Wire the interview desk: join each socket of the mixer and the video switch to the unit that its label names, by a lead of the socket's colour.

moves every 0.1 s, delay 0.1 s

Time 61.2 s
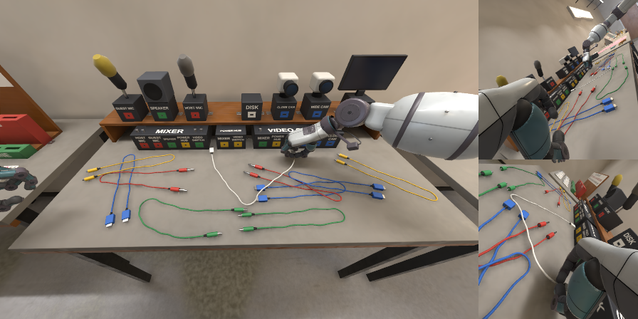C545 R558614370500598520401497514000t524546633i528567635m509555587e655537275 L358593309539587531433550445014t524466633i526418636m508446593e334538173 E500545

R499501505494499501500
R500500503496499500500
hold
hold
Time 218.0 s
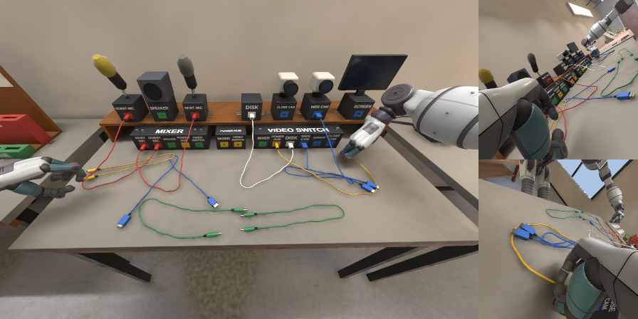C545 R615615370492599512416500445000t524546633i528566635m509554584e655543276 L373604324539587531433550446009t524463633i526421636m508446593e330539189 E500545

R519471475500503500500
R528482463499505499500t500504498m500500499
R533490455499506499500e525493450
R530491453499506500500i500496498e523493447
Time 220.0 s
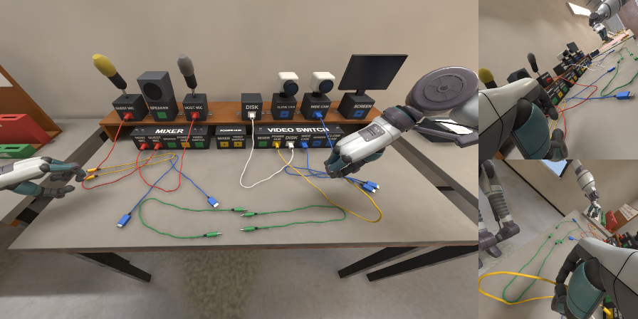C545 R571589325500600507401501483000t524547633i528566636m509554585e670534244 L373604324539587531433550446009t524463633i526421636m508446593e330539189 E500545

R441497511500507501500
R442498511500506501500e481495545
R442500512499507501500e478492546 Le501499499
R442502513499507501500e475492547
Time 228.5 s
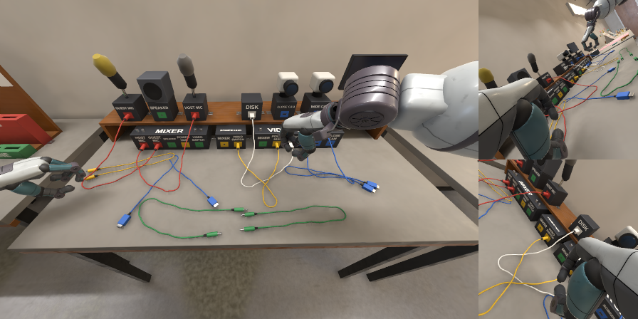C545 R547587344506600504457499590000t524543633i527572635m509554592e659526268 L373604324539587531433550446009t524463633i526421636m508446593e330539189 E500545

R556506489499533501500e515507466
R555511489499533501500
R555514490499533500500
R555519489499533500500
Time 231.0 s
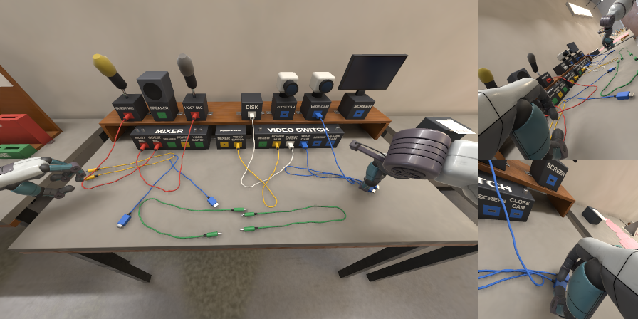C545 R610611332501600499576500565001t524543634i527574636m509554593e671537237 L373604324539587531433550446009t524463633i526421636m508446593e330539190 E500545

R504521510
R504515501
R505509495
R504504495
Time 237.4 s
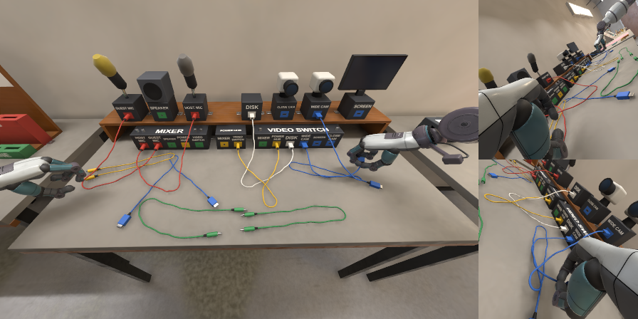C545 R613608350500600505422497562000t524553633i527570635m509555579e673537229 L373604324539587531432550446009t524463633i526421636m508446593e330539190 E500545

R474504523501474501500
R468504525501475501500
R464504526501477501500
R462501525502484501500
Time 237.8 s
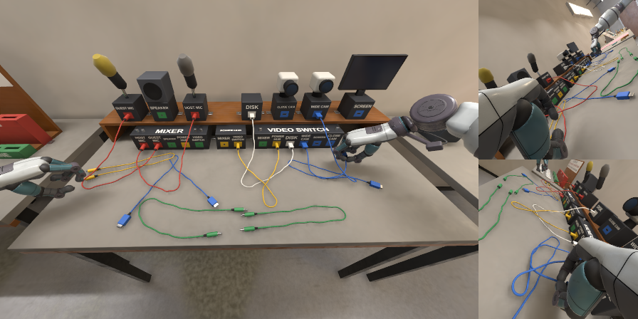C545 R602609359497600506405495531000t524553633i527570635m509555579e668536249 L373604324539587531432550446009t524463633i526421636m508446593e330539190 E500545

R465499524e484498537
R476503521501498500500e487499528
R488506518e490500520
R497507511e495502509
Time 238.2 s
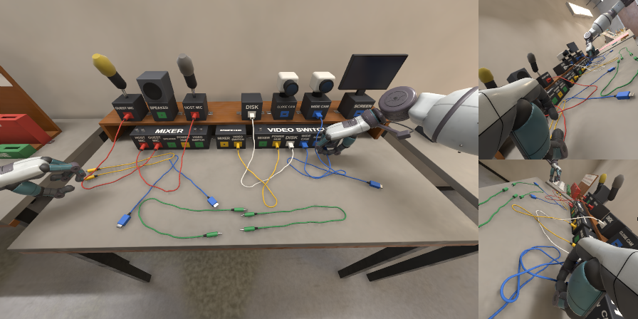C545 R589609369495600507401494516000t524553633i527570635m509555579e661536264 L373604324539587531433550446009t524463633i526421636m508446593e330538190 E500545

R500503505
hold
hold
hold
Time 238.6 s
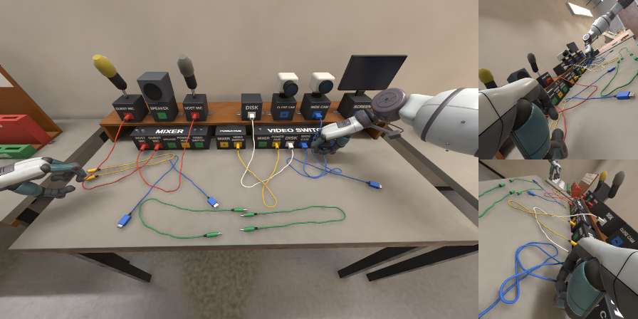C545 R588612372495600507401494516000t524553633i527570635m509555579e660537267 L373604324539587531432550446009t524463633i526421636m508446593e330539190 E500545

hold
hold
R500500500501500503500
R501500499501500506500
R502500498501500507500
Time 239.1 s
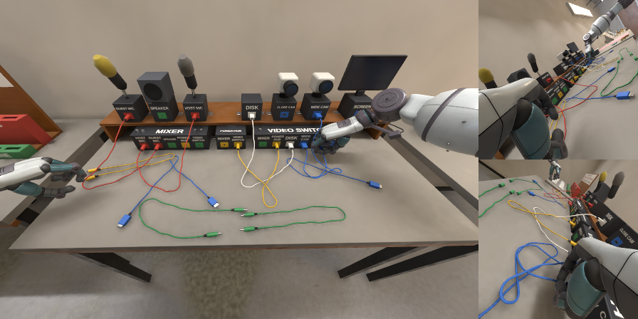C545 R588612372494600508402493516000t524553633i527570635m509555579e660537267 L373604324539587531433550446009t524463633i526421636m508446593e330539190 E500545

R502501498501499507500
R501501499501499507500
R501501499501499507500
R501500499501499507500
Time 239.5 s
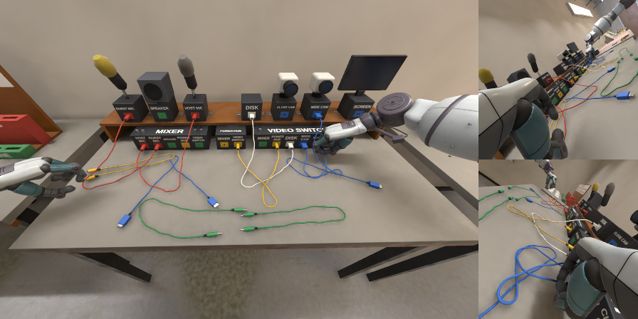C545 R588612371485598509403483515000t524553633i527570635m509555579e661540265 L373604324539587531433550446009t524463633i526421636m508446593e330539190 E500545

R501501498501499507500
R501501498501500507500
R501501498501500507500
R501500499501499507500
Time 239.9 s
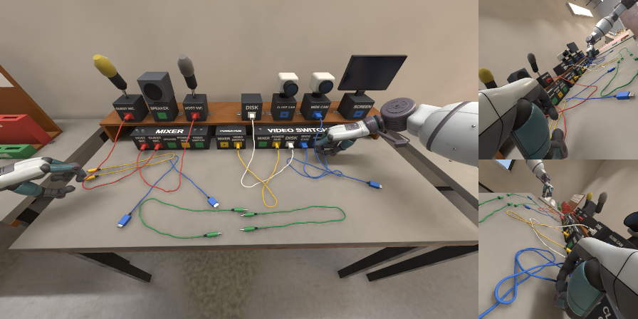C545 R588612370475596510404474514000t524553633i527570635m509555579e662543263 L373604324539587531433550446009t524463633i526421636m508446593e330539190 E500545

R501501499501499507500
R501502499501499507500t501507496i501494497
R501501498501500506500t501505497i501496498e501501499
R501500499501500504500t500504498i500497499
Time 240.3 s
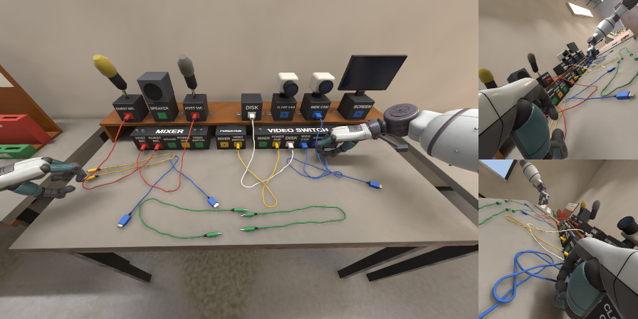C545 R588612370466593512407465512000t524553633i527570635m509555579e662546261 L373604324539587531433550446009t524463633i526421636m508446593e330539190 E500545

hold
R500500500m500500501
hold
hold
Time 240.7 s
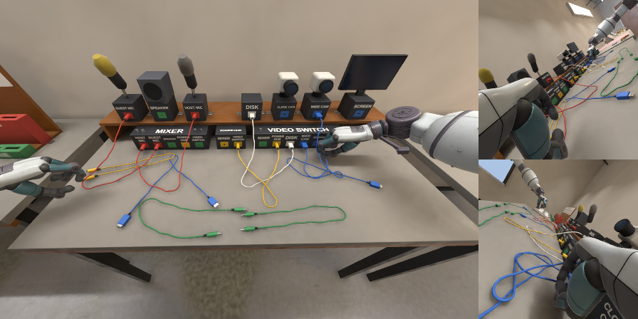C545 R588612370463592512409461512000t524553634i527571635m509555579e663545261 L373604324539587531433550446009t524463633i526421636m508446593e330539190 E500545

Ri501496498
R501500499m500500499
R505500497499502497500t501505497
R509501494498505494500
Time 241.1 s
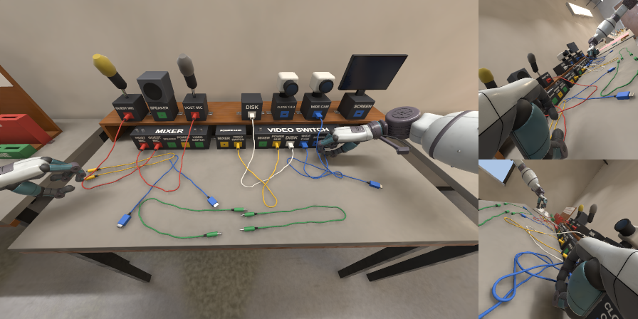C545 R588612370463592512409461512000t524553634i527570635m509555579e663545261 L373604324539587531433550446009t524463633i526421636m508446593e330539190 E500545

R512500492497506492500
R513500491497507491500
R513500491497507491500t501506497i501495498
R513500492497507491500
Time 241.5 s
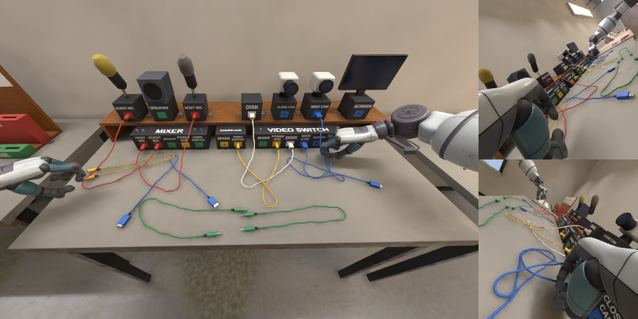C545 R593612367473596511406471520000t525553634i527570635m509555579e665542256 L373604324539587531433550446009t524463633i526421636m508446593e330539190 E500545

R513500492496506492500t501507496i501494497
R514500491496507492500
R514501491496507491500
R513500491496506491500
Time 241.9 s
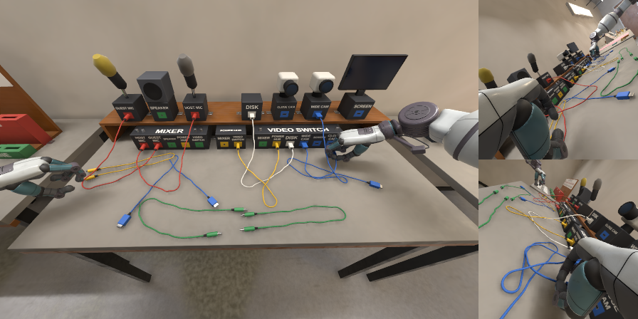C545 R599613363485598509406483530000t525553634i528570635m509555579e667539251 L373604324539587531433550446009t524463633i526421636m508446593e330539190 E500545

R513501492496506492500t501508496i501493497
R513502492496506492500
R513507493496505494500t501508495
R512511495497503496500
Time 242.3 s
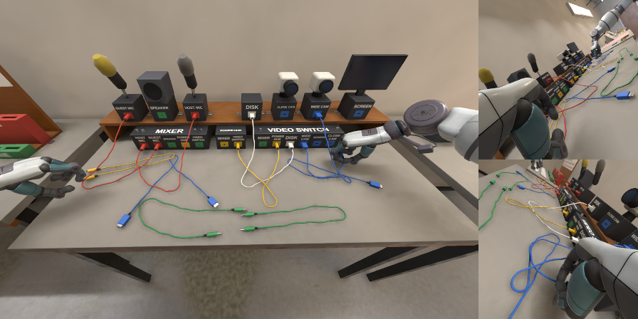C545 R605613360497600504408496539000t525553634i527570635m509555579e668538248 L373604324539587531433550446009t524463633i526421636m508446593e330539190 E500545

R510515496t501509495i501492496
R507514498500501499500t501508495
R504509499t501502497i501497498m500500503
Rt500491499i500505499m500498508
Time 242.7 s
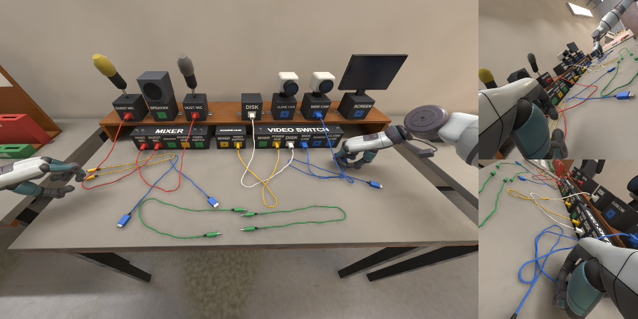C545 R609618358501600501409500542000t524553634i527570635m509555579e669538247 L373604324539587531433550446009t524463633i526421636m508446593e330539190 E500545

Rt500483500i499510500m500500510
Rt499483500i498511501
Rt500489500m499500507
Rt500496500
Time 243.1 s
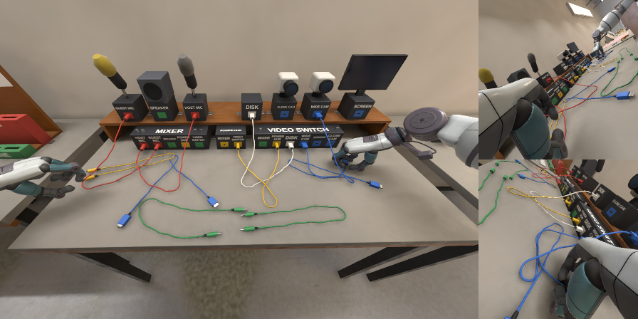C545 R610619358501600502409500542007t524539633i526579635m509555588e669539247 L373604324539587531433550446009t524463633i526421636m508446593e330539190 E500545

hold
hold
hold
hold
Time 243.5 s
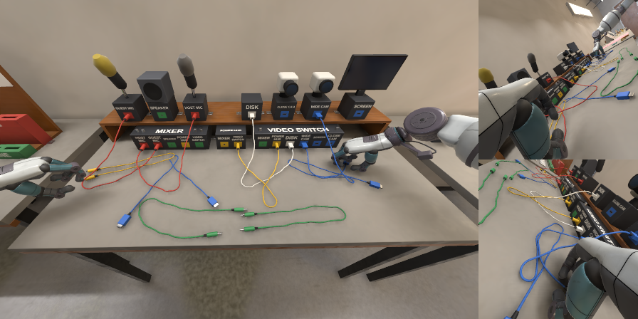C545 R610619358501600502409500542012t524535633i526581635m508554593e669539247 L373604324539587531433550446009t524463633i526421636m508446593e330539190 E500545

hold
hold
hold
R500501501500501500500
R501501502500503500500
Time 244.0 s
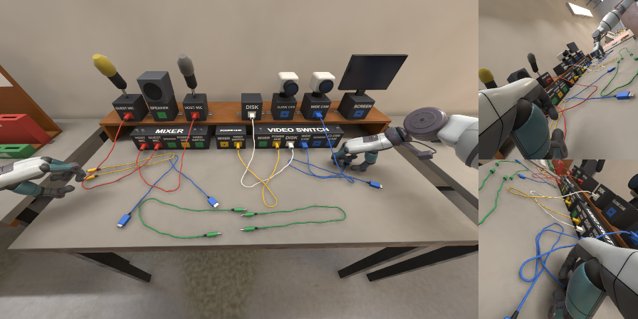C545 R610619358501600502409500542012t524535633i526581635m508554593e669539247 L373604324539587531433550446009t524463633i526421636m508446593e330539190 E500545

R501501502500504500500
R501500502500504500500
R501500502500504500500
R501500502500504500500e500497500
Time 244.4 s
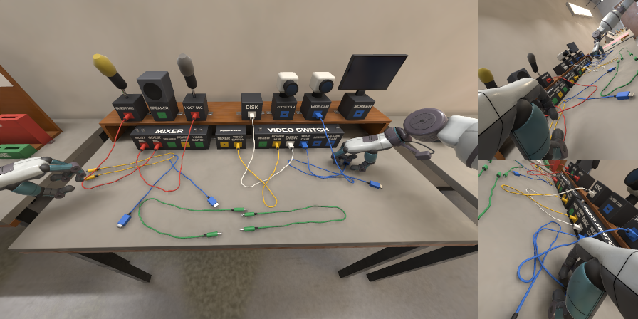C545 R610619359501600502412500547012t524535633i526581635m508554593e669539246 L373604324539587531433550446009t524463633i526421636m508446593e330539190 E500545

R501500502500504500500e500497500
R500500503500505500500e500498500
R501501502500505500500e500500500
R501500502500504500500
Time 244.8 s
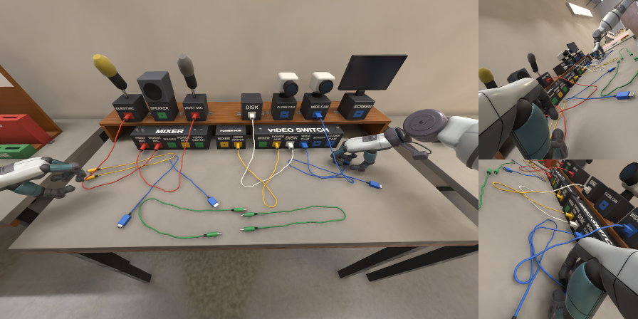C545 R610620360501600501415500553012t524535633i526581635m508554593e669538246 L373604324539587531433550446009t524463633i526421636m508446593e330539190 E500545

R501500502500504500500
R500500502500504500500
R501500502501504500500
R501500503501504500500
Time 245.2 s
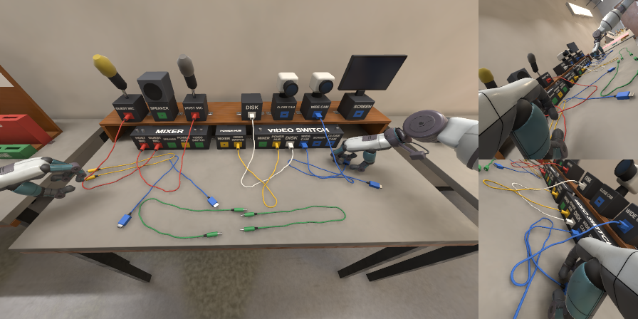C545 R611620361501600501418500557012t524535633i526581635m508554593e669538246 L373604324539587531433550446009t524463633i526421636m508446593e330539190 E500545

R501500502500504500500
R501500502500504500500
R501500503500504500500
R501500503500504500500
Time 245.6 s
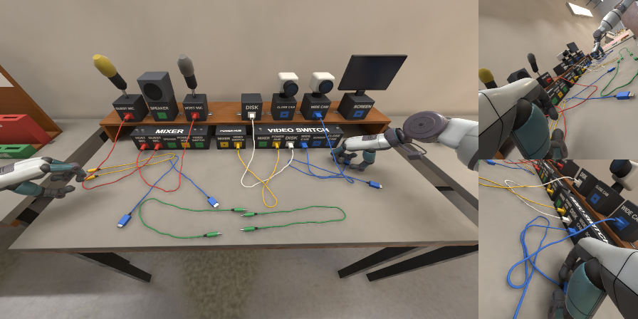C545 R611620361501600501421500562012t524535633i526581635m508554593e669538245 L373604324539587531433550446009t524463633i526421636m508446593e330539190 E500545

hold
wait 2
Rt500503500i501497500
Rt500505500i501495500
hold
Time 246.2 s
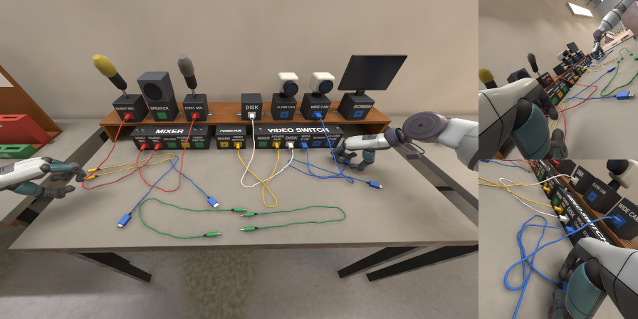C545 R611620362501600501423500564011t524536633i526581635m508554593e669538245 L373604324539587531433550446009t524463633i526421636m508446593e330539190 E500545

Ri500495500
Ri500495500
Rt500501500i500495500
Rt500503500i501495500
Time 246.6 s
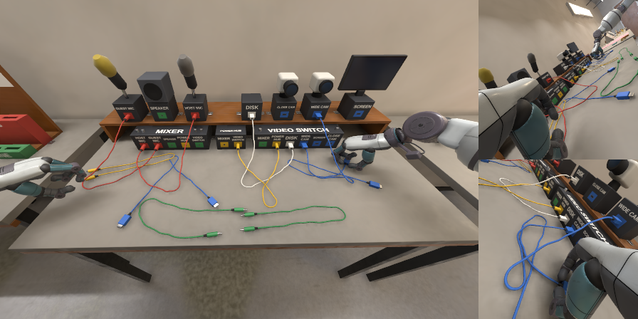C545 R611620362501600501423500564004t524540633i527575635m508554593e669538245 L373604324539587531433550446009t524463633i526421636m508446593e330539190 E500545

Rt500504500i501495500
Rt500504500i501495500
Rt500504500i501495500
Rt500504500i500496500
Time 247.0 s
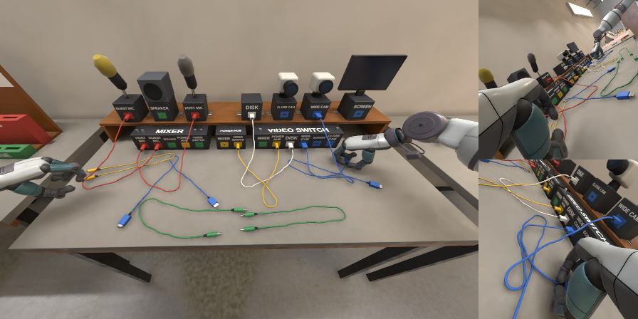C545 R611620362501600501423500564000t524543633i528569636m508554593e669538245 L373604324539587531433550446009t524463633i526421636m508446593e330539190 E500545

Rt500504500
Rt500502499i500498499
R500501500t501504498i501495498m501500498
Rt500504498m501500497
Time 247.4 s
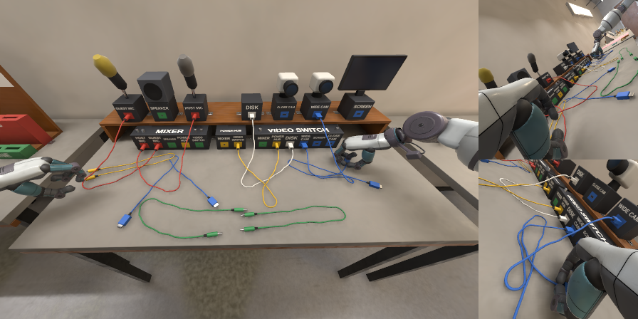C545 R611620362501600501423500564000t524546634i528567636m508554593e669538245 L373604324539587531433550446009t524463633i526421636m508446593e330539190 E500545

Rm500500496
Rt500504498m500500497
Rm500500497
hold
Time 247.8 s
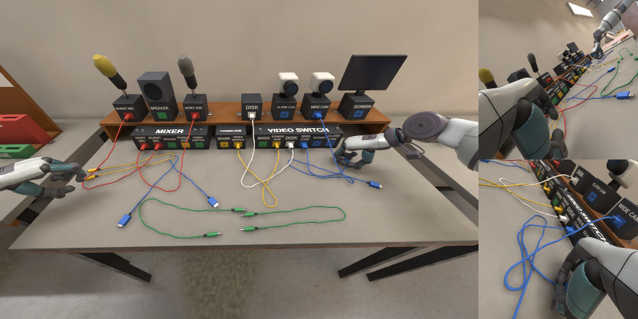C545 R611620362501600501423500564000t524546634i528566636m509554588e669538245 L373604324539587531433550446009t524463633i526421636m508446593e330539190 E500545

R500500500
R499494500500499500500
R496488500501497500500
R489485501501493500500
R484488502501489500500
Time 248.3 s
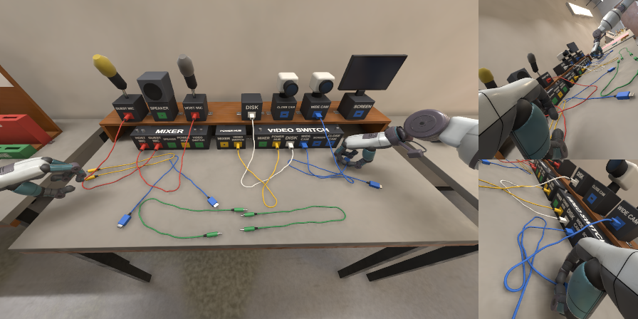C545 R611617362501600502422500563000t524546634i528566636m509554587e669538245 L373604324539587531433550446009t524463633i526421636m508446593e330539190 E500545

R480490503502487501500
R480492503502487501500
R482493503501488501500e495496515
R482493505501488501500
